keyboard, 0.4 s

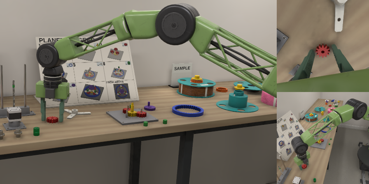R -284 515 1506, 0 100 0, 100 0 -6, 54. Base. Camera 521, 1 25 97, 100 -6 0

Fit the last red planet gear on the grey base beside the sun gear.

> f1 x40
